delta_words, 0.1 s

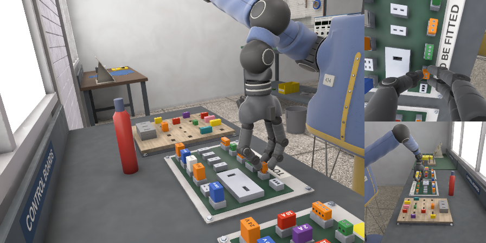R 171 335 660, 2 100 -1, 93 -2 37, 7, tips 0 -15 175, 15 14 178, -15 15 178. Base. Camera 1330, -3 30 95, 99 11 0

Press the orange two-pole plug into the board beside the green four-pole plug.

R down 9 tipaway 0 close 7t500524488i500481492m500477490 B500500500
